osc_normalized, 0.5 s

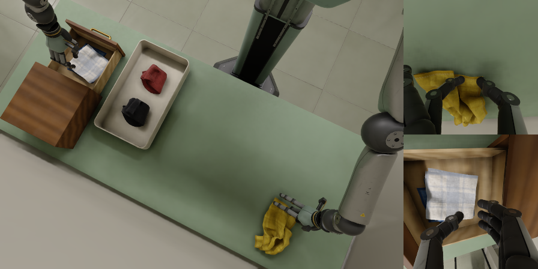R 479 -689 906, 24 -1 -97, 97 0 24, 26, tips 0 -23 145, 23 21 146, 0 21 146, -23 21 146. L 635 442 799, 22 -9 -97, 31 95 -2, 22, tips 0 20 145, 23 -103 129, 0 -19 147, -23 -103 129. Base. Camera 622 -5 1783, -12 -6 -99, -46 89 0

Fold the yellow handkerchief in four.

[-0.016, 0.012, 0.173, 0.000, 0.000, 0.000, 0.68, 0.000, 0.025, -0.010, 0.000, -0.013, -0.003, 0.000, -0.006, 0.000, 0.000, -0.012, -0.003, 0.000, 0.000, 0.000, 0.000, 0.000, 0.000, 0.83, 0.000, -0.033, -0.003, 0.000, 0.000, 0.000, 0.000, 0.031, -0.003, 0.000, 0.000, 0.000, 0.000, 0.000, 0.000]
